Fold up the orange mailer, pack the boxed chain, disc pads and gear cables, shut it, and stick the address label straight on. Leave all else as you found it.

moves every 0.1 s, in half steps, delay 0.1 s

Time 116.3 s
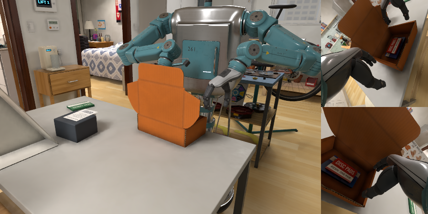C520 R496574481500600499429500429082t515498625i521595626m504595626e456535548 L557570446500600500593500538065t515493625i521413626m504414625e650532467

R408506569502528500500t500498500i500503500m500503500e451494578
R405508562500538500500e460494573
R403510555500546500500t500498500i500502500m500502500e468494565
R400512551502548500500i500501500e474492558
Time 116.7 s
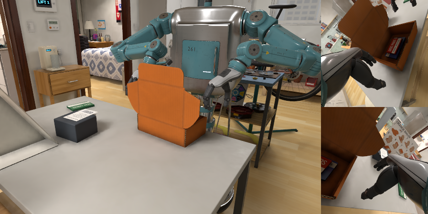C520 R477575495500600499414500448088t515496625i521599626m504599626e448534564 L557570446500600499593500538065t515493625i521413626m504414625e650532467

R398514548502550500500t501498500i500501500m500502500e478490557
R396512546500550500500i500501500e481488553
R396512548500548500500t500498500i500502500m500502500e484486550
R398514546502548500500e487486544
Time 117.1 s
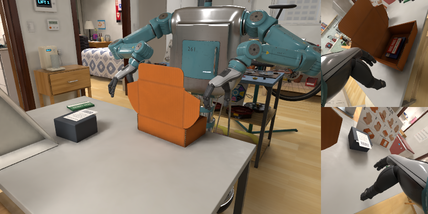C520 R455578506501600499402501482093t515493625i521601625m504600626e443532576 L557570446500600499593500538065t515493625i521413626m504414625e650532467

R398514546502548500500t500498500i500501500m500502500e490486539
R398512546500550502500e491488533
R398512546500550502500t500498500i500501500m500502500e492488529
R398512546500548500500
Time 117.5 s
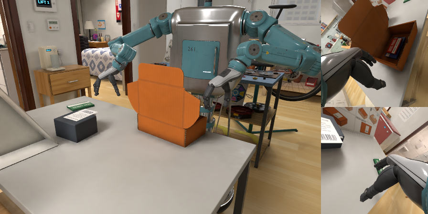C520 R433581516500600500402500519096t515491624i521603625m504602626e441529583 L557570446500600500593500538065t515493625i521413626m504414625e650532467

R396512546500548500500t500498499i500502499m500502499
R398514546500548502500
R398512546502548502500i500503499m500502500
R398512548502548500500t500498500i500505499
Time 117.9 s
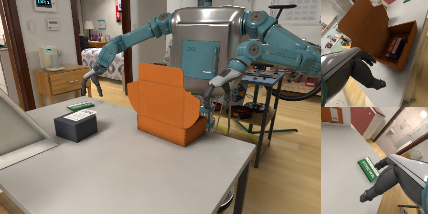C520 R411584526500600500415501552096t515489623i521601626m504604625e441528585 L557570446500600499593500538065t515493625i521413626m504414625e650532467

R405512544500546500500t500499500
R441508527500528502500
R480502508
hold
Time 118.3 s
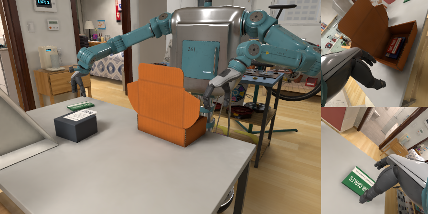C520 R395586534501600500431501573096t515488623i521605624m504606625e441528582 L557570446500600499593500538065t515493625i521413626m504414625e650532467

R500500498500500502500
hold
hold
hold
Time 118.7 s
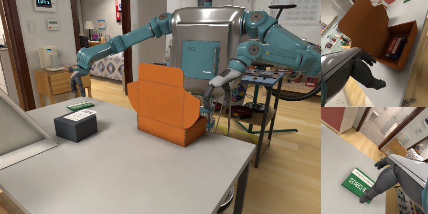C520 R395586534500600500431500573096t515488623i521606624m504606625e441528582 L557570446500600499593500538065t515493625i521413626m504414625e650532467

hold
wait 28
R500532500502500500500t500501501i500498501m500498500e504506493
R502564498504500503500t500504501i500496501e510518484
R502570498t500506502i500495502m500501500
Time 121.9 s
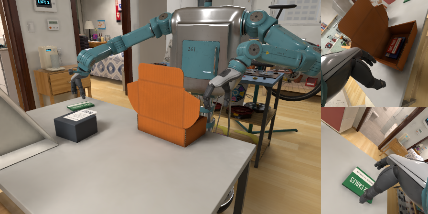C520 R395592534499600501431499573096t515489623i521604625m504604625e442529580 L557570446500600499593500538065t515493625i521413626m504414625e650532467

R500558500t500510503i500493502m500499501
R500540500t500502500i500498500m500496500
R500526500t500504501i500497501m500497500
R500514498t500510502i500493501m500496500
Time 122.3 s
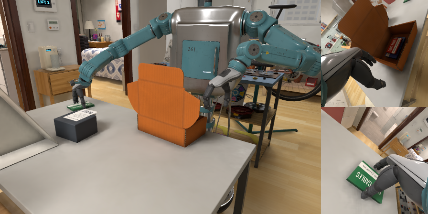C520 R396602534499600501431498573089t515496625i521599626m504602626e444533578 L557570446500600499593500538065t515493625i521413626m504414625e650532467

R500504500t500497499i500502499m500501499
Rt500503500i499500500m500499500
Rt500509501i500496501m500496500
Rt500518501i500488501m500493500
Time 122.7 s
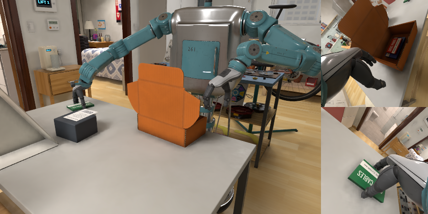C520 R396602534499600501431498573082t515501626i521596627m504600625e444533578 L557570446500600499593500538065t515493625i521413626m504414625e650532467

Ri500490501
Rt501515500i499491500m500496500
Ri499489500m500496500
hold
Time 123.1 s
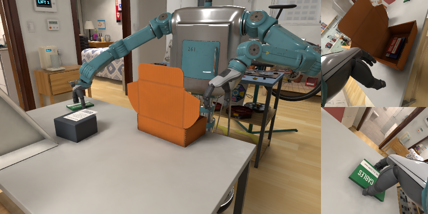C520 R396602534499600501431498573076t515504626i521594626m504595625e444533578 L557570446500600499593500538065t515493625i521413626m504414625e650532467

Rt501515499i500488500m500496500
Rt501516499
hold
R502492498t501518499i499487500m500494500
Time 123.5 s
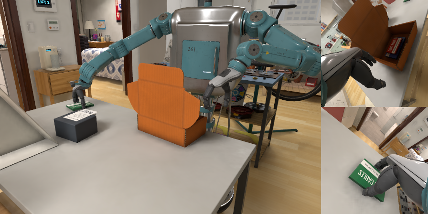C520 R396602534499600501431498573075t515504625i521593626m504595625e444533578 L557570446500600499593500538065t515493625i521413626m504414625e650532467

R507454495
R518416492500496500500
R543418480500480500500
R570442470500464498500
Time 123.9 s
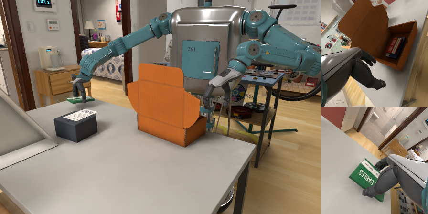C520 R400589531498600501427498568075t515504625i521593625m504594625e442529582 L557570446500600499593500538065t515493625i521413626m504414625e650532467

R590466460500454498500e494488521
R601480456500450498500
R606484453500448498500
R606486453500448498500
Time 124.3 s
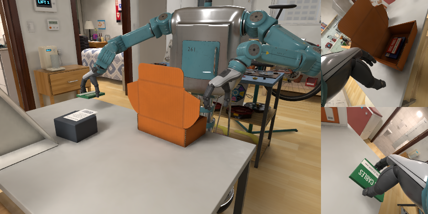C520 R420583522498600500408498539075t515504625i521593625m504594625e441528585 L557570446500600500593500538065t515493625i521413626m504414625e650532467

R606488453500448498500
R606488453500450498500e506508473
R606486453500450498500t501519500i500486501
R604484452500450498500
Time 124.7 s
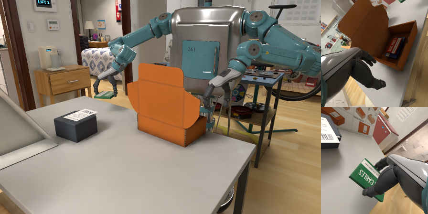C520 R443580512498600500400498502075t515504625i521593625m504594625e442531579 L557570446500600499593500538065t515493625i521413626m504414625e650532467

R604486452500450498500
R604486452500450498500
R604484452500450498500e517508446
R604486452500450498500e518504444
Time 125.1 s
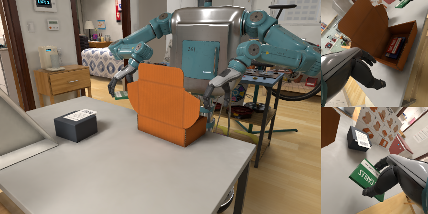C520 R465577501499600500406499465075t515504625i521593626m504594625e446534569 L557570446500600499593500538065t515493625i521413626m504414625e650532467

R602486450500448498500e522504441
R601488445500450498500e527506438
R597492438498462498500e537506428
R592496431498472500500e547506420
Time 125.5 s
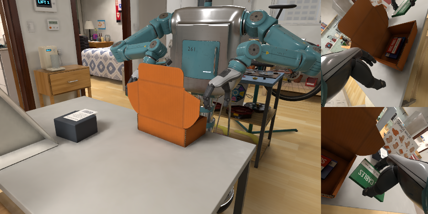C520 R486575489500600500424500436075t515504625i521593626m504594625e452535555 L557570446500600499593500538065t515493625i521413626m504414625e650532467

R589498427500478500500e556506420
R585500424500480500500e561502423
R584506421498482500500e564500430
R579512423498484500500e566498438
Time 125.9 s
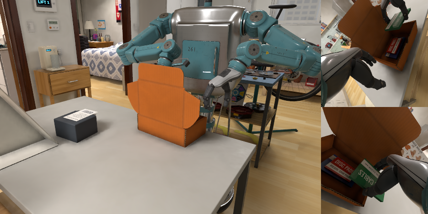C520 R505575473500600500434500425075t515504625i521593626m504594625e465535538 L557570446500600499593500538065t515493625i521413626m504414625e650532467

R565520432e564500450
R548524445
R525518468498500498500
hold
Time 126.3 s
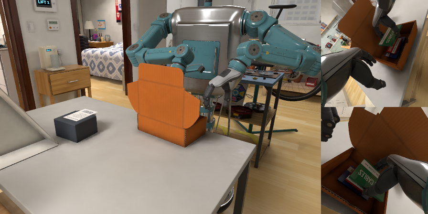C520 R516579461500600501438500422075t515504625i521593626m504594625e476536530 L557570446500600499593500538065t515493625i521413626m504414625e650532467

R498500500
hold
R500504500
R498526498
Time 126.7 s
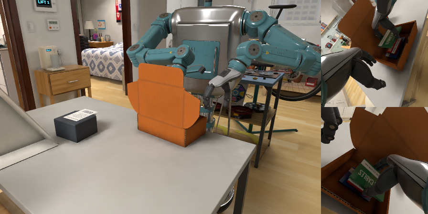C520 R516579461500600500437500422075t515504625i521593626m504594625e476536530 L557570446500600499593500538065t515493625i521413626m504414625e650532467

R496550497
R496560497
R498554498
R500540500
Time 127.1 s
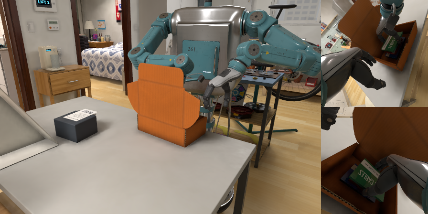C520 R515591461500600500437500422075t515504625i521593626m504594625e478540532 L557570446500600499593500538065t515493625i521413626m504414625e650532467

R500524500t501514500i499489501m500496500
Rt500505500i500496500m500499500
Rt500499500i500501500m500501500
Rt500499500i500501500
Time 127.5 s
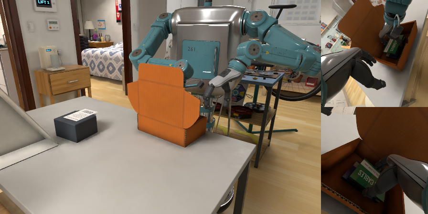C520 R515594461500600500437500422077t515502625i521594625m504595625e479542533 L557570446500600499593500538065t515493625i521413626m504414625e650532467

Rt500499500i500502500m500502500
Rt500498500i500502500m500503500
Rt500497500i500503500m500504500
Rt500496500
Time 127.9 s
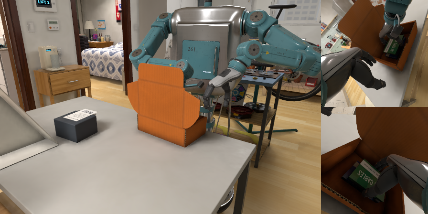C520 R515594461500600500437500422083t515499625i521597625m504598625e479542533 L557570446500600499593500538065t515493625i521413626m504414625e650532467

Rt500496500m500501500
Ri500501500
Rt500498500
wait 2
R501464506e489482494
R500428512t500502500i500498500m500498500e480470490
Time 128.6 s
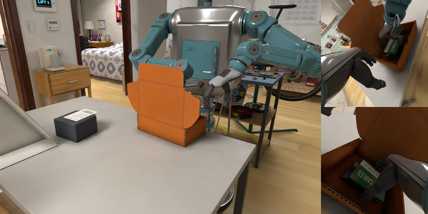C520 R515591461500600500437500422089t515495625i521599625m504599625e478540532 L557570446500600499593500538065t515493625i521413626m504414625e650532467

R497416522500496500500e470470496
R494426529500492500500t500508501i500495501m500497500e467476503
R490434537500488500500t500503500i500497500m500496500
R490446539502488500500t500503500m500498500
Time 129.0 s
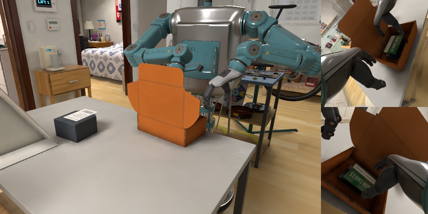C520 R514575467501600499442500419080t515500625i521594626m504596625e471535533 L557570446500600500593500538065t515493625i521413626m504414625e650532467

R493468525502492500500t500509500i500493500m500496500
Rt500498500i500501500m500499500
Rt500505500i500496500m500497500
R500500500t500496499i500503499m500501500
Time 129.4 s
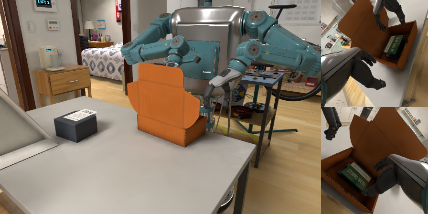C520 R513571470500600500445500417075t515503625i521592626m504593625e468534534 L557570446500600499593500538065t515493625i521413626m504414625e650532467

Rt500497499 B500501499
Ri500503500 B501510491
B503525478
B505538466
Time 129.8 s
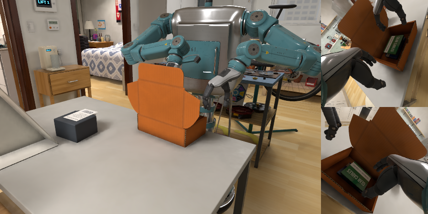C520 R513570470501600500442500419079t515500624i521594625m504594625e471534534 L556570444501600499594500535065t515493625i521413626m504414625e651532461

B505545461
R500500498 B505542463
B503530473
B502514487
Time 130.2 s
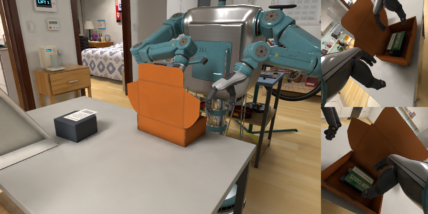C520 R518571464500600500434500425079t515500624i521594626m504594625e482533534 L558571434500600500597500525065t515493625i521413626m504414625e653532443

hold
hold
hold
hold
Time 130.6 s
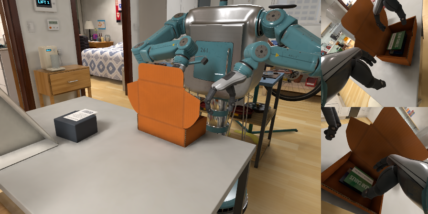C520 R517570465500600500433500425079t515500624i521594626m504594625e482533534 L557570435500600499597500524065t515493625i521413626m504414625e652532442

hold
hold
R477502524490484490500 L492484490504500519500t500501500i500499500m500498500
R451502547481466482500 L484468478506500538500t500502500i500498500
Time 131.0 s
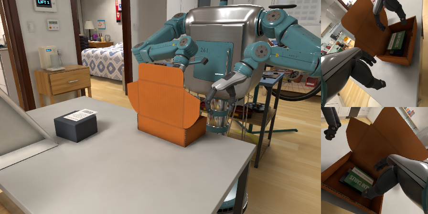C520 R516571466503600497437500423079t515500624i521594626m504594625e479534538 L556569434495600501597505524065t515493625i521413626m504413625e654532442

R432496563481460476500 L480462477507500546500m500498500
R425488564484462470500e422472659 L480462477509502547500t500502500i500498500m500498500
R418476561487464465500e436450658 L481464474509502547500
R412466561490466461500e455436646 L481464474509500547500t500502500i500498500m500498500
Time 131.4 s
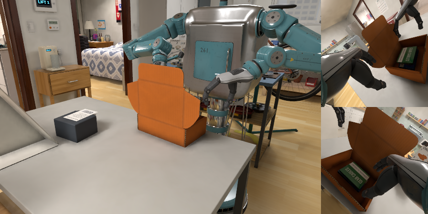C520 R501568479525596489460500408079t515500624i521594626m504594625e463529570 L551561429462592507590535525070t515495625i521411626m504411625e661530445

R408460559490468459500e476446624 L481466476509500547500
R410458551488472461500e495472593 L481466476509500545500t500503500i500498500m500498500
R420460532479478471500e505490566 L479468473507500544500t500502500
R435462517469486481500 L477468473507500546500t500502500i500498500m500498500
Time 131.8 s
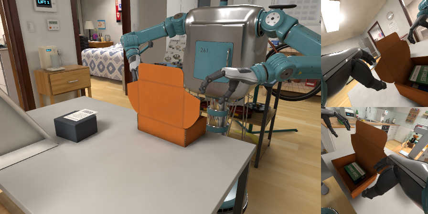C520 R484560489551585488480498402079t515500624i521594626m504594625e460522591 L545553424434574512574561528074t515498625i521409626m504409625e662534448

R453466500461496492500 L479468475509500547500
R468472487453504500500 L478468477509500547500t500502500i500498500m500498500
R476474479450508506500 L478468477509500547500
R479474473450510506500 L476470479507500544500
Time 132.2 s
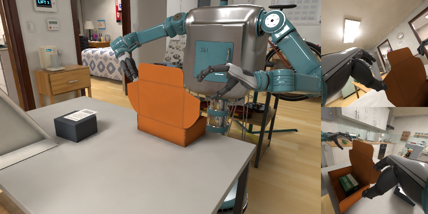C520 R476552487552576461480467408079t515500624i521594626m504594625e463524599 L540545419413547517550580533078t515500625i521407626m504407625e649554459

R481476472450510506500 L458480506504500529500
R481478472450510506500 L439492536501500513500
R479478471450510506500 L429498555
R480478469450510506500 L429500557e471506502
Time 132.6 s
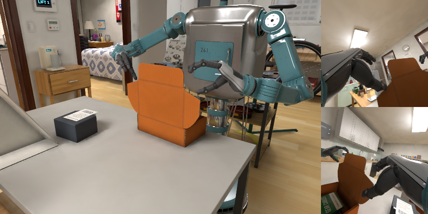C520 R472546479545558432476435428079t515500624i521594626m504594625e470539598 L529541424408534518538586534079t515500625i521406626m504407625e637561464

R480478469450512506500 L429500555e472504498
R484480468452512506500 L434500554
R514488462466508505500 L458500536
R549496451 L485500513
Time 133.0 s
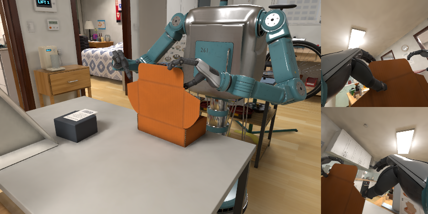C520 R469542472537535414475415454079t515500624i521594626m504594625e485558586 L516542434408534517538586534079t515500625i521406626m504407625e631562463

R569498445
R573498444e505504468
R571498445e503502466 L500500500
R566500448e503502464
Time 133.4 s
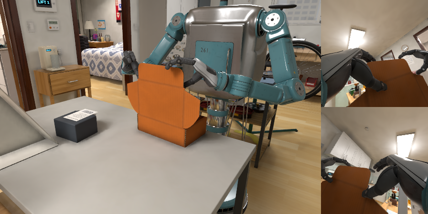C520 R484541460537534414475414455079t515500624i521594626m504594625e488560579 L515541435408534517538586534079t515500625i521406626m504407625e631562464

R544500466
R519500488
hold
hold
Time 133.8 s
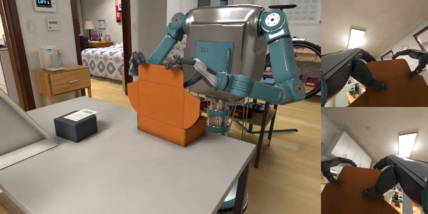C520 R490541455537534414475414455079t515500624i521594626m504594625e488561576 L515541435408534517538586534079t515500625i521406626m504407625e631562463

hold
hold
R498500500
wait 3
R495504503493494513500 L502504498485504503500
R492508507488488526500 L505508497471510504500
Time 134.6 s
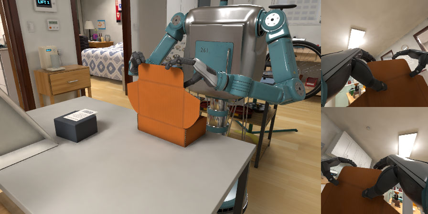C520 R490541455537535414476414455079t515500624i521594626m504594625e489561575 L516541435408534517538586533079t515500625i521406626m504407625e630563465

R492512507487486532500 L505512497466512505500
R491512506485486534500 L503512496466514507500
R487512501485488532500 L502512492466514507500
R487512495486488530500 L499514487466512505500
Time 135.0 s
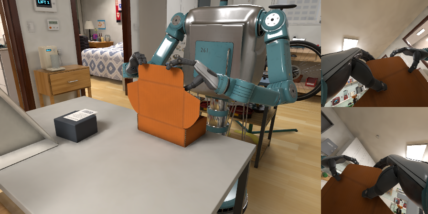C520 R488544457538534414502407464079t515500624i521594626m504594625e493563569 L516544434408534517536593507079t515500625i521406626m504407625e623564466

R489520492488488530500 L495520487466512505500
R492526490489488532500 L492526490467512503500
R494528491493486531500t497499500 L493530494468512497500t497499500m500501500
R497526493502486531500t496499500i501494501 L495528497469514492500t497495500i500509502m500502500
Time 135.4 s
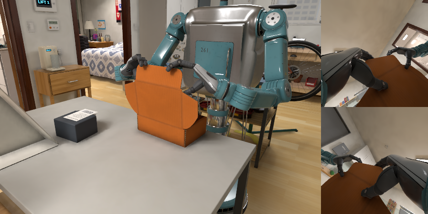C520 R486547456538534414526407474081t518501625i520599624m504594625e491560562 L516547432408534517531593481081t518499625i520400624m504407625e618561462

R501518496510486533500i501492501e461468492 L496518499471516484500t498493500i500511502m500503500
R500508498515486534500i501492501e452462496 L498508502472516476500t499503499i501507501m500499500e508464451
R498500500518486532500t498498500 L500502500473514474500i501504500
R496500501518486532500 L500500498473514474500
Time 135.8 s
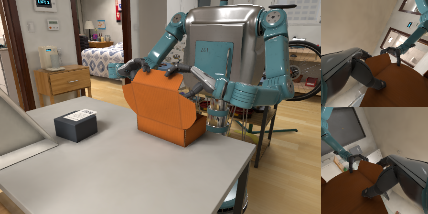C520 R486550455537549421549417472077t517501625i521593625m504594625e482553561 L516550432414549518538583459074t516496625i520406625m504408625e618555453

R496500501518486532500t496497499 L500500498473514474500t498505500
R498500500518486532500t495497499 L500500500475514474500t498504500
R500500500518486532500 L500500500475514474500t498504500i502502501
R500500500518486532500 L500498500474514476500
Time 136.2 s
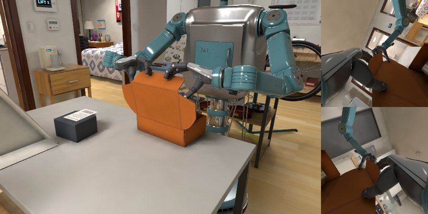C520 R486550456532566432569434468077t516500625i521592625m504594625e475545558 L517550431427566515547566441079t516501625i520406625m504407625e617547446

R502500502520486531500t496498499i501499500 L502500502475514474500t497502500
R505500505523486529500i501500500 L503502507477514473500t496502499
R509502508525486526500 L506504511480514469500
R510504510526486524500i501501500 L507504514482514468500t495502499i501500500
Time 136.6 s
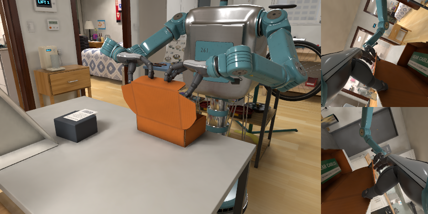C520 R486551458522581446584456468078t515500624i521592625m504594625e471536554 L518551432442581510551545426079t517500625i521407626m504407625e614539441

R514506513528488524500 L509506516482514468500t495502499
R517508518527488526500i501501500 L512508521482514468500
R528508532523486527500t498498500i500501501 L526510534479514471500t496502499
R534510544519486526500t499498500e485482511 L536512544477514475500
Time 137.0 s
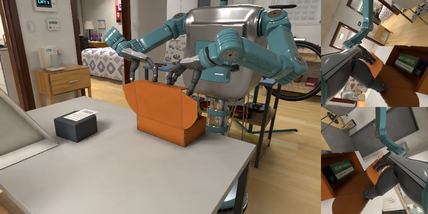C520 R489553462510593465593478469079t513499624i522593625m504594625e469530550 L521552436463593503551523417080t515501624i522406626m503406625e611533438

R524508534511490517500t501499500i499500500 L526510532485510485500m501501500e514490493
Rt502501500 L510506510t500501500i499500500
R500502500 L500504500500500498500t502499501i499499500
Rm500498501
